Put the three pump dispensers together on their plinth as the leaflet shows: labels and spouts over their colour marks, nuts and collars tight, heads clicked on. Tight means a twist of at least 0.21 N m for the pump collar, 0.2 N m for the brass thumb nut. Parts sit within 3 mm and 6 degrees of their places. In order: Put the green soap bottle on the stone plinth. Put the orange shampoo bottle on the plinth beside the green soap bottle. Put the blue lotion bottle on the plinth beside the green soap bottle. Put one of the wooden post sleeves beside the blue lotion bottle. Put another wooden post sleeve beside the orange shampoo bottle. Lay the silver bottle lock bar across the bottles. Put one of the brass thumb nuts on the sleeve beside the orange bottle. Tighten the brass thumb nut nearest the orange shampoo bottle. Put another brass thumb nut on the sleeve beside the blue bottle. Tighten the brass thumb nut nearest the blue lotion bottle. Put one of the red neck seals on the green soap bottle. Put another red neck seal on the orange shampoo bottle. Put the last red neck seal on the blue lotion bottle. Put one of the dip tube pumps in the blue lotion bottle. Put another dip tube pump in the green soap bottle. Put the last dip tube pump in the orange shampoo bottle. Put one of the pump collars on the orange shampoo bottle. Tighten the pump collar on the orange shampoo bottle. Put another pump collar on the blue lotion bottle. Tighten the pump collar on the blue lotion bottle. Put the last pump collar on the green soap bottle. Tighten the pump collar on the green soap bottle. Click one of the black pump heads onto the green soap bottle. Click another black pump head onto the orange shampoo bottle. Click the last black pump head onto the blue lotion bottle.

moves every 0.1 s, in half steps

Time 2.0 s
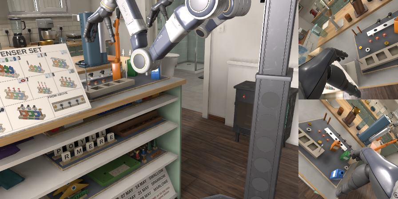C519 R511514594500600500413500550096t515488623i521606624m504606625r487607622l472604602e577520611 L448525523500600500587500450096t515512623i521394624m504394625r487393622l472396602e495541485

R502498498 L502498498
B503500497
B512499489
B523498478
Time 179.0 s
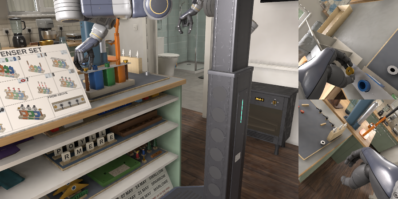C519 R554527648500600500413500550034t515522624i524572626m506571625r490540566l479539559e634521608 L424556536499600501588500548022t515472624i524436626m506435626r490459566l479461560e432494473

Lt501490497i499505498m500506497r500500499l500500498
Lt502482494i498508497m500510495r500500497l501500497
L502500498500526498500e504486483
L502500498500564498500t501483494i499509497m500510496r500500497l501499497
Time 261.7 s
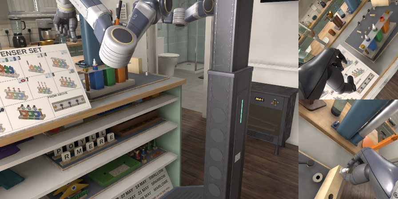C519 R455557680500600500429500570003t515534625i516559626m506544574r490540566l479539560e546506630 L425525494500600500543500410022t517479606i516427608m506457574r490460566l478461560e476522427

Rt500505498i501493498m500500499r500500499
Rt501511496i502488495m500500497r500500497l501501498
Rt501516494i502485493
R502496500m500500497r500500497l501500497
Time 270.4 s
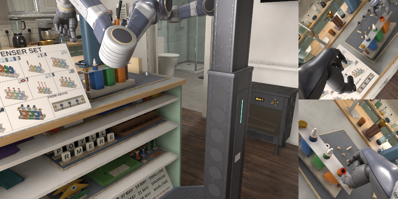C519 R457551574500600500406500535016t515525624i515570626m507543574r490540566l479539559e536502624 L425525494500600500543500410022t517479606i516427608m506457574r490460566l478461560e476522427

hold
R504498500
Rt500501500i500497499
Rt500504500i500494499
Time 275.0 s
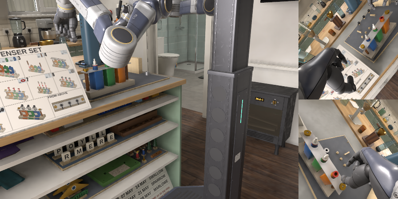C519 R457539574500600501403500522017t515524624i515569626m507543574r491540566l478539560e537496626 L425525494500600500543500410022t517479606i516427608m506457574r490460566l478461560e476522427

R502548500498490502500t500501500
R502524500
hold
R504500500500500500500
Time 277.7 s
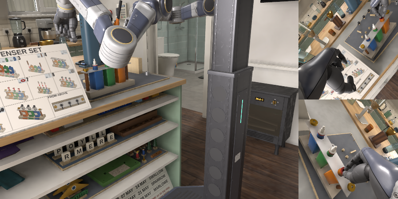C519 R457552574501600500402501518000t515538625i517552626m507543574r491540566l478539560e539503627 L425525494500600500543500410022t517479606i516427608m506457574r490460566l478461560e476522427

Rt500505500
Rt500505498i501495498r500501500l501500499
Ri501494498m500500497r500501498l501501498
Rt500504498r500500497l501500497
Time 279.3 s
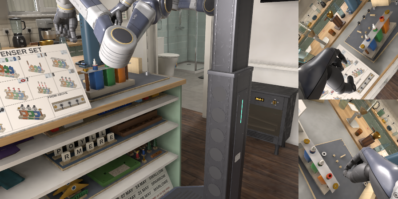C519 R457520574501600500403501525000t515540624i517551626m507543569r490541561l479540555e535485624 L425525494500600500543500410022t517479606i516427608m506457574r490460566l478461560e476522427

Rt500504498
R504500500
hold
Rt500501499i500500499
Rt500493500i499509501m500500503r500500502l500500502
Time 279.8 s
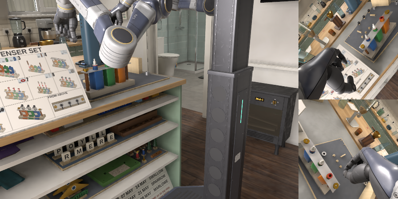C519 R457520574501600500403501526000t515539624i517551625m507543569r490541561l479540555e535485624 L425525494500600500543500410022t517479606i516427608m506457574r490460566l478461560e476522427

Rt500486500i498519501m500500505r500501503l500500503
Rt500486500i498517500m500500505r500501503l500500502
R504508500500498500500m500500502r500500502l500500502
R504522500500496502500t500496500m500500501r500500502
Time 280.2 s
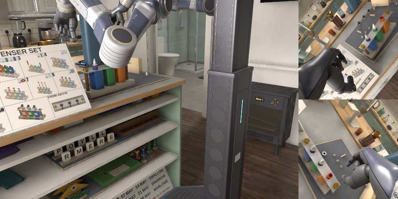C519 R457521574501600500403501525016t515525624i515569625m507543574r490541564l478540558e535485624 L425525494500600500543500410022t517479606i516427608m506457574r490460566l478461560e476522427

R502546502500494502500r500499501
R502570502500492502500r500499501l501499501e511540511
R502584500500492502500r500499501e513542509
R502586500498492502500e511548505
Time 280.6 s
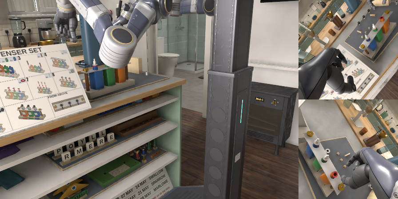C519 R457537574500600501402500519017t515524624i515569625m507543574r490540566l479539559e537493626 L425525494500600500543500410022t517479606i516427608m506457574r490460566l478461560e476522427

R502570500t500501500e506540501
R504546500500498502500
R504524500
R504506500
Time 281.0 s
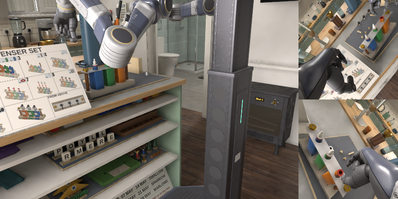C519 R457546574500600500402500518016t515525624i515569625m507543574r490540566l479539559e538499627 L425525494500600500543500410022t517479606i516427608m506457574r490460566l478461560e476522427

hold
hold
R504508502
R504516502500500498500
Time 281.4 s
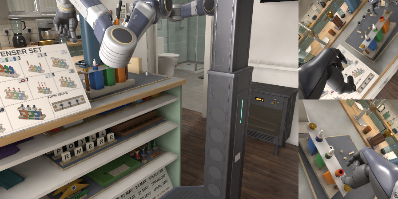C519 R457548574500600500402500518016t515525624i515569625m507543574r490540566l479539559e539500627 L425525494500600500543500410022t517479606i516427608m506457574r490460566l478461560e476522427

R502516500
R502514500
R502514500
R504512500
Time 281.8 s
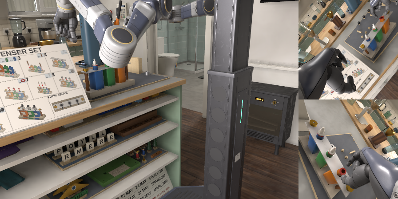C519 R457551574501600500402501518016t515525624i515569625m507543574r490540566l479539559e539502626 L425525494500600500543500410022t517479606i516427608m506457574r490460566l478461560e476522427

R504508500
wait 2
Rt500502500i500497500
Rt500503500
Ri500497500
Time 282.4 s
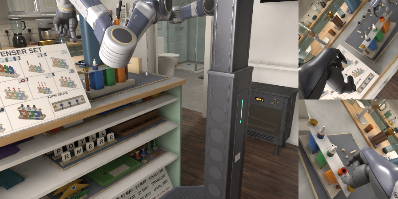C519 R457552574501600500402501518014t515527624i515568625m507543574r490540566l479539559e539503626 L425525494500600500543500410022t517479606i516427608m506457574r490460566l478461560e476522427

Rt500503500i500497500
Ri500497500
Rt500503500i500496500
Ri500496500
Rt500503500i500496500
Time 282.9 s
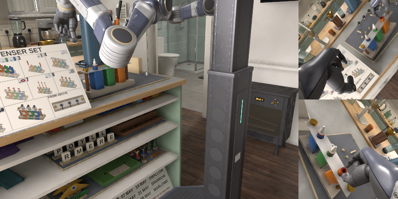C519 R457552574501600500402500518008t515531624i515563625m507543574r490540566l479539559e539503626 L425525494500600500543500410022t517479606i516427608m506457574r490460566l478461560e476522427

Ri500496500
Rt499503500i500496500
Ri500496500
Rt500503500i501496500
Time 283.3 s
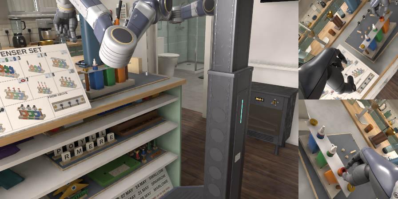C519 R457552574501600500402500518003t515533624i516558626m507543574r490540566l479539559e539503626 L425525494500600500543500410022t517479606i516427608m506457574r490460566l478461560e476522427

Rt500503500i500496500
Rt500503500i500495500
Rt500503501i501495500
Rt500503501
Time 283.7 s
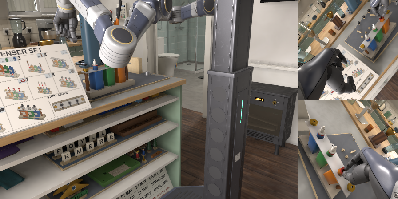C519 R457552574501600500402500518000t515537624i516553626m507543574r490540566l479539559e539503626 L425525494500600500543500410022t517479606i516427608m506457574r490460566l478461560e476522427

Rt500504500
Rt500506500
Rt500505498i500495498
Rt501509496i501490496m500500498r500500498l500500498
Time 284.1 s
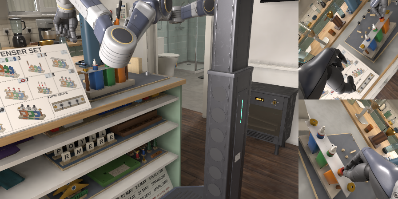C519 R457552574501600500402501518000t515540625i517552626m507543574r490540566l479539559e539503626 L425525494500600500543500410022t517479606i516427608m506457574r490460566l478461560e476522427

Rt501505498i501494498m500500497r500500497l500500497
R504496500m500500497
R504484500t501505499m500500497r500500497l500500498
R502466500m500500497r500501498l500501498e498480502
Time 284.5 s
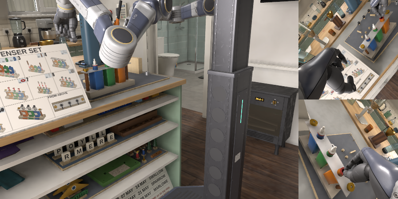C519 R457550574500600500402500518000t515540624i517551626m507543571r490540563l479539557e539502627 L425525494500600500543500410022t517479606i516427608m506457574r490460566l478461560e476522427

R502438500t500504499r500501498e496464502
R502412500i500496499e494452501
R504400500e492450499
R504398500500502500500e494450497
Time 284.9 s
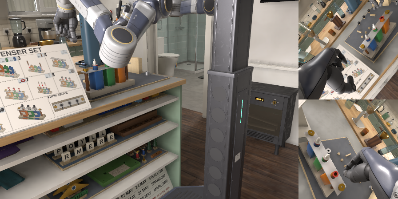C519 R457534574500600500402500518000t515540624i517551626m507543568r490541561l478540555e538493627 L425525494500600500543500410022t517479606i516427608m506457574r490460566l478461560e476522427

R504406500500504500500t501504498e491446491
R504422500500508500500
R504464500500510500500
R502500500502510500500
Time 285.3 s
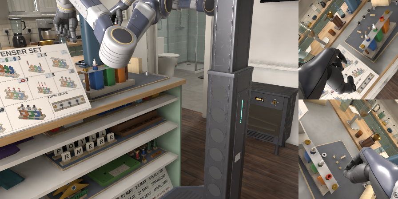C519 R457518574500600500403500523000t515540624i517551625m507543568r490541561l478540555e536484625 L425525494500600500543500410022t517479606i516427608m506457574r490460566l478461560e476522427

R502512500
Rt501504499
hold
R504500500i501497499
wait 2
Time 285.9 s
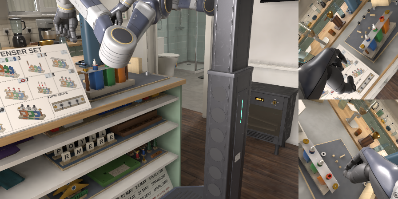C519 R457520574501600501403500525000t515540624i517551626m507543568r490541561l478540555e535484624 L425525494500600500543500410022t517479606i516427608m506457574r490460566l478461560e476522427

R504500500
Rt500503499
R504500502
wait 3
Rt500502499i500499499
Rt500495500i499507501m500500502r500500502l500500502
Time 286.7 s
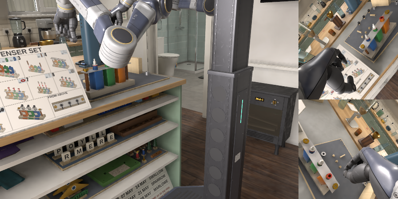C519 R457520575501600501403500525000t515539624i517551625m507543568r490541561l478540555e535484625 L425525494500600500543500410022t517479606i516427608m506457574r490460566l478461560e476522427

Rt500487500i498516501m500500505r500499504
R504500500t500485500i498518500m499500506r500499505l500500503
R504512500498498500500r500499503
R502528500498496500500t500495500r500500502
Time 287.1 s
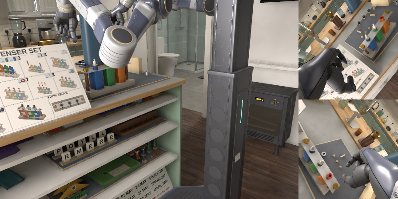C519 R457521574501600501403501525015t515526624i515568626m506543574r490540566l478540558e536485625 L425525494500600500543500410022t517479606i516427608m506457574r490460566l478461560e476522427

R502554500500494500500l500499501
R504576500500492502500l501499502e509542509
R504586500500492502500e513544509 Le500502500
R504584502498494502500t500501500e511546505
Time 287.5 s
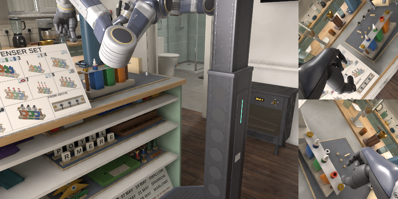C519 R457536574500600501402500520018t515524624i515570625m506543575r490540566l479539560e537493626 L425525494500600500543500410022t517479606i516427608m506457574r490460566l478461560e476522427

R502564500e506538501
R504538500500498500500
R504516500
R504504500
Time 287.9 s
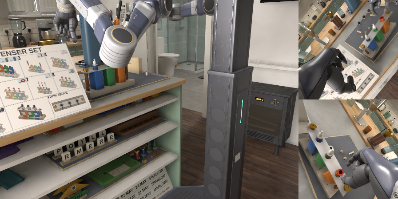C519 R457546574500600500402500518017t515525624i515570625m506543575r490540566l479539560e538499627 L425525494500600500543500410022t517479606i516427608m506457574r490460566l478461560e476522428

hold
hold
R502506500
R502514500
R502518500
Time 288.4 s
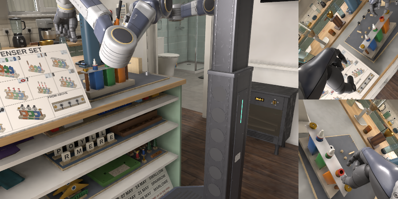C519 R457548574500600500402500518017t515525624i515570625m506543575r490540566l479539560e538500627 L425525494500600500543500410022t517479606i516427608m506457574r490460566l478461560e476522428

R502516502
R504514502
R504512500
R504506500
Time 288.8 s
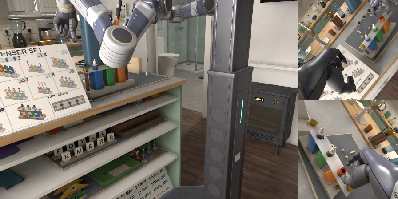C519 R457551574500600500402500518017t515525624i515570625m506543575r490540566l479539560e539502627 L425525494500600500543500410022t517479606i516427608m506457574r490460566l478461560e476522428

hold
hold
Rt500504500i500497500
hold
Ri500497500
